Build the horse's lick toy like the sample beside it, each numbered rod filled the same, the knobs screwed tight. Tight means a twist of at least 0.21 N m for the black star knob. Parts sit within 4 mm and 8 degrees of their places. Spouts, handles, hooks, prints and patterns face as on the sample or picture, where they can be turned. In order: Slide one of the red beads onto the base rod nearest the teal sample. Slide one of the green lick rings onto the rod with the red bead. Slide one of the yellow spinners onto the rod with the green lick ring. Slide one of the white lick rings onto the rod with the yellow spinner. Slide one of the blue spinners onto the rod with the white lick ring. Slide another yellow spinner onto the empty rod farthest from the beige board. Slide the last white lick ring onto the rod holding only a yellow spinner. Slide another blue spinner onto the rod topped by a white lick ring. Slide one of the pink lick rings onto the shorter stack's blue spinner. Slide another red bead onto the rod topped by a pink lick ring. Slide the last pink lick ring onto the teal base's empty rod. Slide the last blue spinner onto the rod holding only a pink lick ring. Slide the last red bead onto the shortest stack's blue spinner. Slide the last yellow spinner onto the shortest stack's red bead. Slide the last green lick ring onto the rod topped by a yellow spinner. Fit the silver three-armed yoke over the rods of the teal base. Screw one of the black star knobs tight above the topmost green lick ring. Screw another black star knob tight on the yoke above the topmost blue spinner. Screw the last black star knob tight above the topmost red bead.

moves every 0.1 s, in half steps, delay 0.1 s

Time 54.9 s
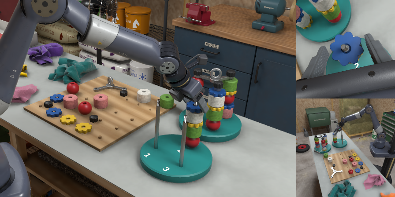C527 R545637508546580538563500423071e446549465

hold
hold
R489484491
R477466484
R452448480500502500500
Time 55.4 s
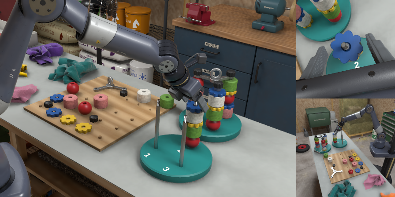C527 R544635507547580538563500423071e445548465

R429440483500504500503
R409454499500506500500
R399476514500506500500
R396490526500508500500
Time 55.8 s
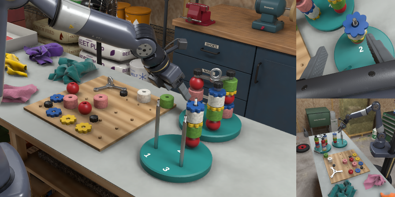C527 R528624506548580536560500420071e430540461

R397496528499510502500
R397502528499510502500
R396506530500508500500
R399516529500508500500
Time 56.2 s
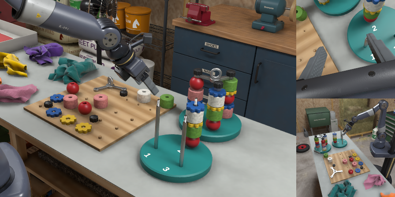C527 R502624513551580532554499416074e408535457

R401526528501508503500
R403536529501508503500
R409542527502510501500
R414550524500508500500
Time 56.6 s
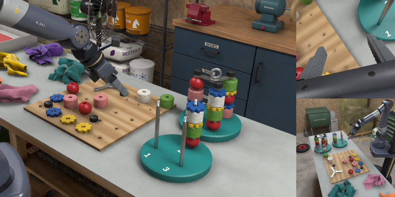C527 R483630518552580529550499413074e402534454

R422554521500508500500
R429556520502508501500
R428556522501506503500
R423560522501506503500
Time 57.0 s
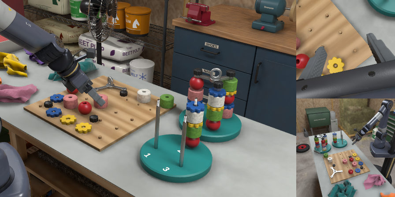C527 R466642523554580526545499411074e402534456

R423560522502508501500
R424560520502508501500
R431554519500506500500
R453538515500504500500
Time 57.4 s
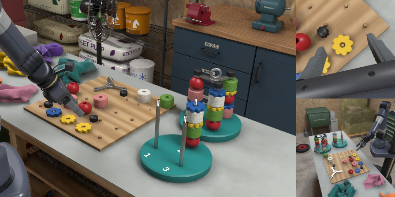C527 R449655527555580523540499409074e404536468

R471524507501504503500
R487510501
R496502498
hold
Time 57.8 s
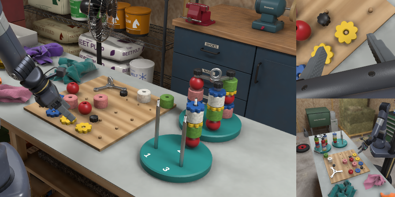C527 R443659529555580522538499408074e403538476

hold
hold
hold
R503500497
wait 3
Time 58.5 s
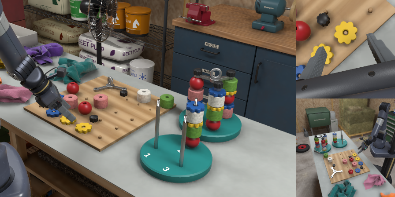C527 R444660529555580522538499408074e403538476

R508510501
R517522505
R528538512
R536550513
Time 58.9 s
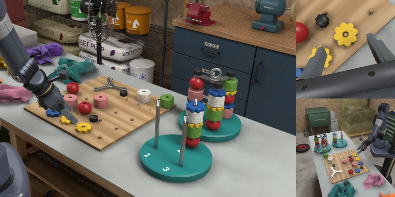C527 R446663530555580522539499408074e405539480

R536550513
R530542511
R523530507
R514520504
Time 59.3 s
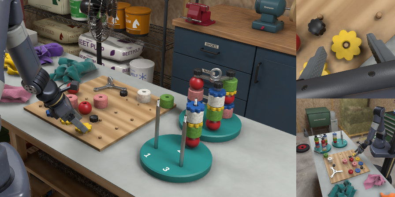C527 R453673533555580522538499408074e412545493

R506506500
R503500499
hold
R499500497500500500460
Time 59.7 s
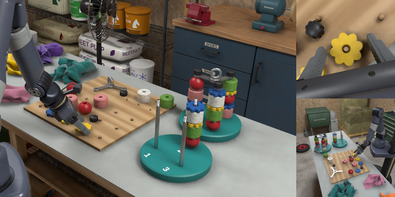C527 R454675533555580522539499408074e414547496

R499500497500500500460
R501498498500500500460
R501498498500500500460
R501498498500500500490
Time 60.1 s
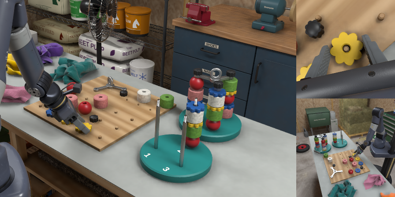C527 R454675533555580522539499408057e414547496

R501500498500500500490
R501498498500500500490
hold
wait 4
R501482498
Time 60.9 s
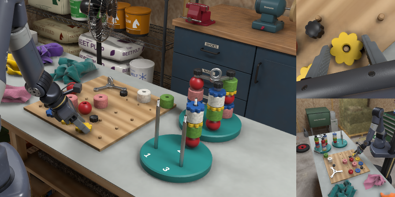C527 R454675533555581522539499408057e414547496

R501460498
R508432492503498499500
R516410487503496499500
R528406479500494500500
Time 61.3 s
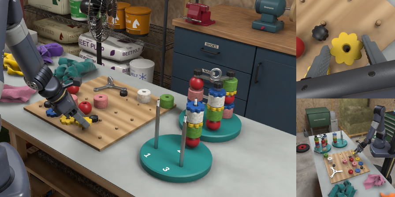C527 R455667533555580523539500408057e411542487

R537412474498492499500
R543422470500490500500
R546430469500488500500
R543436470498488499500
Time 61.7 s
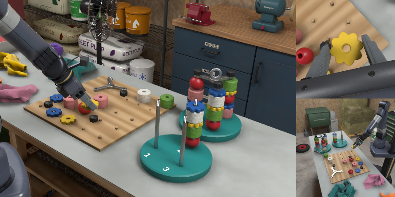C527 R462648528554580527544500410057e405535465

R542440472498490499500
R545444471500490500500
R546450469500488500500
R549456466498486499500
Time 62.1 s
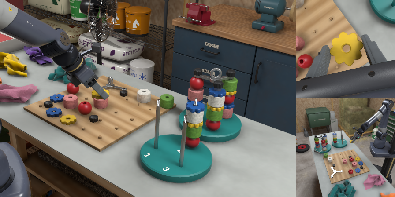C527 R472635522551580531551500414057e400534453

R552462465498486499500
R555470462500486500500
R558474461500486500500
R566482456498484499500
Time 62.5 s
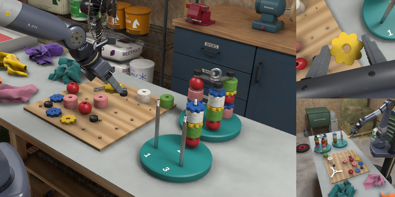C527 R484626515548580536560500420057e398534451

R572492452499482497500
R579496446501480498500
R583498442500478500500
R585500442498478499500
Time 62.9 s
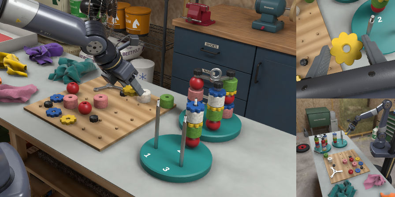C527 R499624505543580542570500428057e405534454

R587502443499478497500
R585502442501480498500
R583500442500480500500
R577500446498480499500
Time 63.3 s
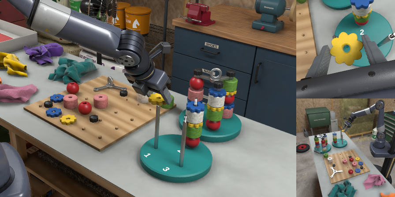C527 R518624492536580548580500440057e423537454

R570502453498482499500
R549500466501488498500
R529500477501494498500
R511498489500498500500
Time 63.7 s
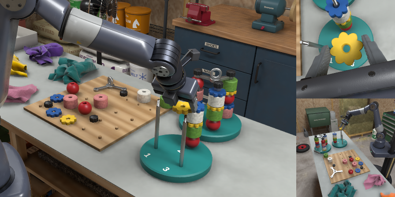C527 R533625482529580552588500452057e438543451

hold
hold
hold
hold
hold
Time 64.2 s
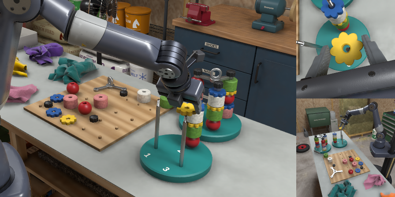C527 R535624481528580553588500452057e440544451

R497498501
hold
R497500501
hold
hold
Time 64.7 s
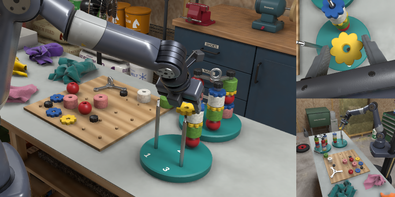C527 R535625481528580553588500452057e440544451

R498510499
R498524499500498500500
R498534499
R499538497
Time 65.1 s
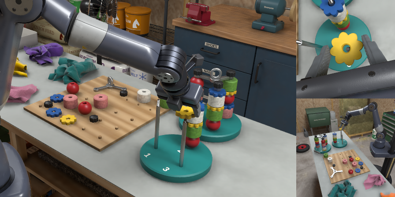C527 R534628482528580553588500453057e441545451

R498544499
R498554499
R498572499
R498590499
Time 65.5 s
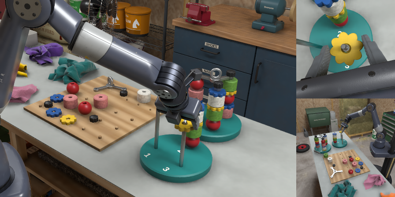C527 R534639481528580553588500453057e445547451

R498596499
R498594499
R498586499
R498578499
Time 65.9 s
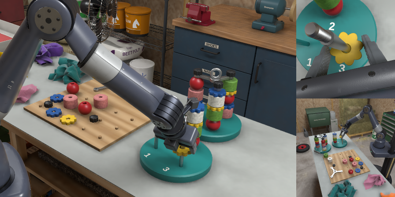C527 R534660481528580553588500453057e455554451

R498556499
R498534499500500500517
R498514499
hold
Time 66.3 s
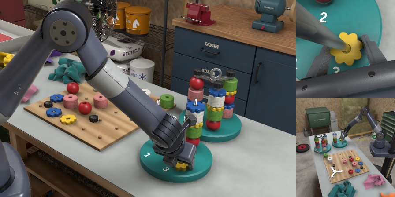C527 R534671481527580553588501453057e462560450

R498498499
hold
hold
hold
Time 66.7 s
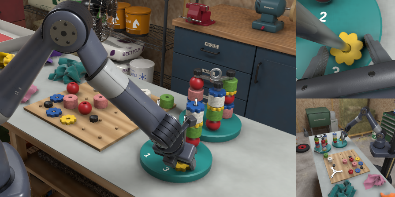C527 R534671481528580553588500453071e462560450

hold
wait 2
R493484491
R488466477
R479440463
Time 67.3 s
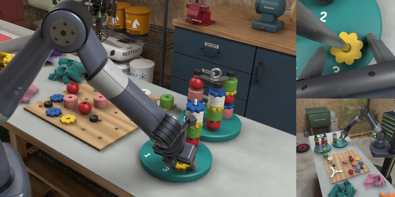C527 R534670481527580553588501453074e461559450

R474420454500500500496
R474404454
R477400462
R484396476
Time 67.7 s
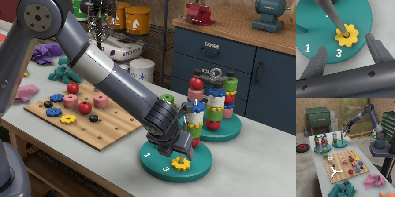C527 R529654472528580553588500453070e450550446

R492396492
R492404518500498500500
R489420547
R483444575500496500500
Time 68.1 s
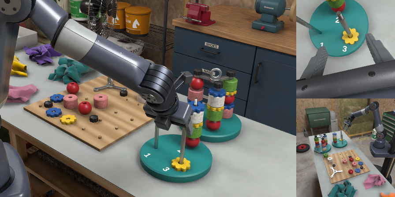C527 R527632470528580553588500453070e437543447

R480464594500494500500
R478482604500494500500
R477496605500494500500
R477504607
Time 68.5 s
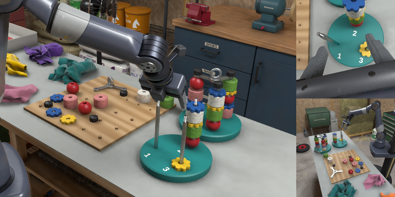C527 R523623489526580553590500456070e431540453

R477510607503496499500
R478516604503494499500
R478524604500494500500
R479532602500494500500
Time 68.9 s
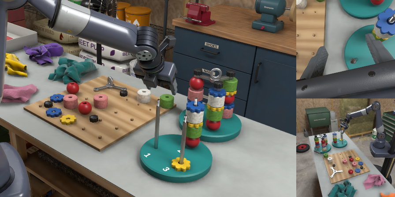C527 R518625513524580555591500460070e430540460

R479538597
R479542595502496501500
R478544593502494501500
R480548594501494498500
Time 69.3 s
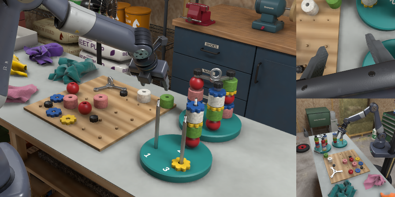C527 R513634535522580555593500463070e434543469

R480548594501496498500
R478550593500496500500
R479548591502496501500
R480548594502494501500
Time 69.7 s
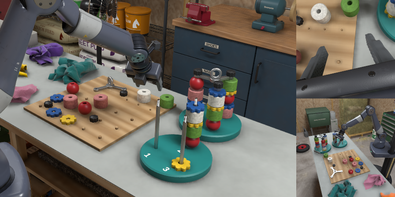C527 R508645556520581556594500466070e440550481

R481546592
R481542585501496498500
R482538575501496498500
R486528555
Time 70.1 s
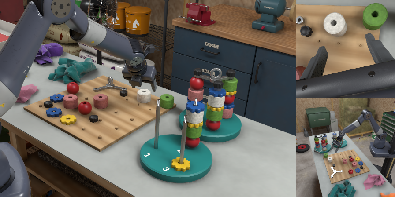C527 R504656576518580557595500470070e444559494

R491516531502498501500
R496504514
hold
hold
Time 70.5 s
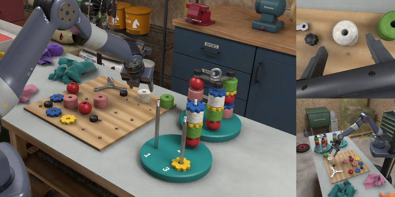C527 R502660585517580557596500471070e445564500

hold
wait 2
R500496494
hold
hold
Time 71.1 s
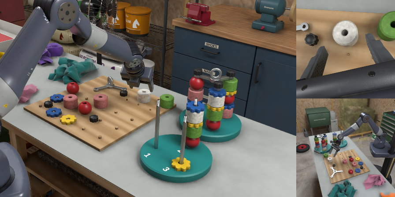C527 R502660584517580557596500471070e445563500

hold
R503512508
R507528520
R508544532
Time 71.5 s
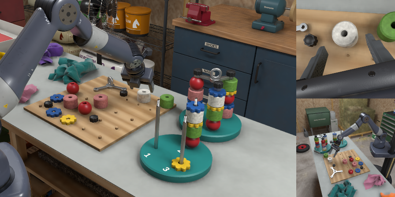C527 R503662586517580557596500471070e445564501

R510550537
R508540527
R505524515
R501510507
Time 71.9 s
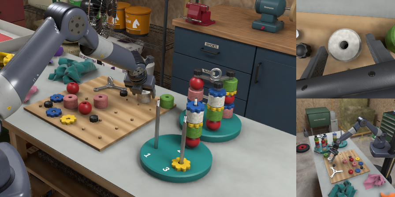C527 R505672593517580557596500471070e449573507

hold
hold
R499496497500500500460
R499496497500500500460
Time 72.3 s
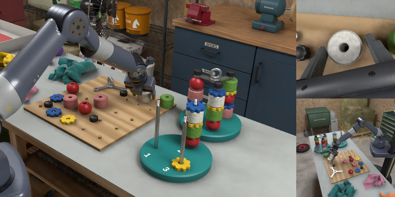C527 R505673594517580557596500471069e449575508

R499498497500500500460
R499498497500500500460
R499498497500500500490
R499498497500500500490
R499498497500500500490
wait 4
R500480496
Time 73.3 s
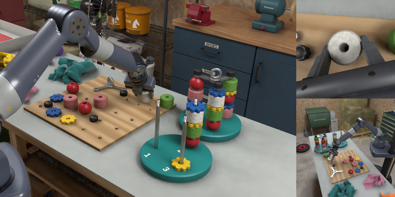C527 R505673594517580557596500471053e449575508

R500458494
R504430480
R507414462
R515418439
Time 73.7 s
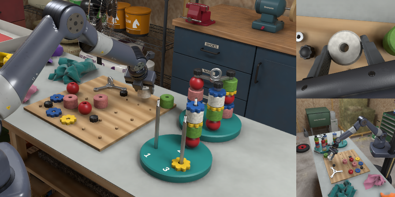C527 R505665592517580557596500471053e448570505

R521436420
R524448408
R522452401
R521456403
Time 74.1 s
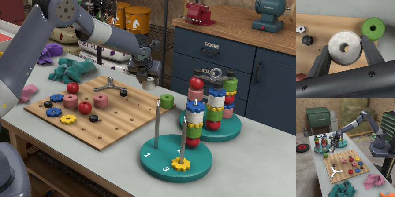C527 R510650576517580557596500471053e445559493

R524456402
R523458403
R523458403
R524456402
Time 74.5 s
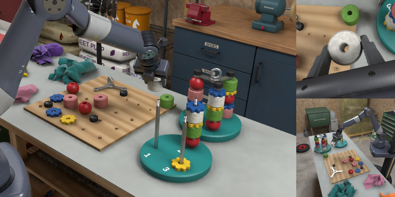C527 R515641555517580557596500471053e443551481

R522456401
R522456401
R523458403
R523462403
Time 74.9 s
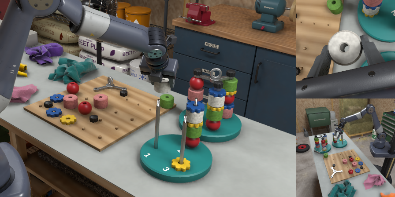C527 R521632534517580557596500471053e441547470

R524466402
R524470397
R525474400
R526480398
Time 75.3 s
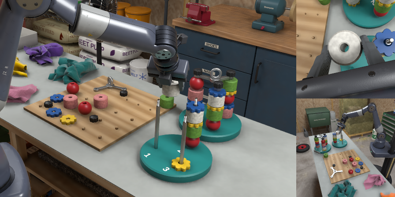C527 R526624513517580557596501471053e440544461

R524488397
R523492403
R520496417
R515500439
